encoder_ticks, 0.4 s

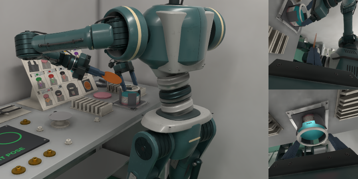R joints 74 23 -91 87 93 -100 -135, 393 -104 98, -39 -15 -91, 35 -94 0, 98. L joints 76 50 -98 96 -28 69 -27, 359 90 189, -49 -79 -36, -42 -15 90, 0. Torso joints 485. Base. Camera -782 848 533, 74 -61 -29, -63 -77 4
2893,2314,1017,3042,3106,906,511,98,2915,2622,936,3145,1731,2830,1743,0,485,0,0,2048

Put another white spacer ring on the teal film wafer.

2889,2311,1016,3040,3109,903,513,94,2915,2622,936,3145,1731,2830,1742,0,485,0,0,2048
